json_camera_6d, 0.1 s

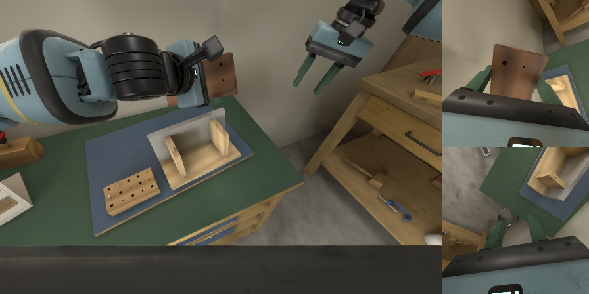R 225 -161 425, -22 60 77, -94 -34 0, 47. L -16 -166 400, 47 -30 83, 16 95 25, 89. Base. Head 0 50. Camera 533, 0 -64 -77
{"right": {"position": [0.225, -0.161, 0.425], "rotation": [-0.262, 0.726, -0.636, -0.941, -0.339, 0.000], "gripper": 0.047}, "left": {"position": [-0.016, -0.166, 0.400], "rotation": [0.866, -0.012, -0.501, 0.160, 0.954, 0.253], "gripper": 0.089}, "base": [0.000, 0.000, 0.000], "head": [-0.001, 0.873]}

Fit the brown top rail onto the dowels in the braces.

{"right": {"position": [0.188, -0.178, 0.408], "rotation": [0.049, 0.805, -0.591, -0.958, -0.129, -0.255], "gripper": 0.049}, "left": {"position": [0.021, -0.153, 0.406], "rotation": [0.867, 0.281, -0.411, -0.070, 0.886, 0.459], "gripper": 0.079}, "base": [0.000, 0.000, 0.000], "head": [-0.001, 0.873]}
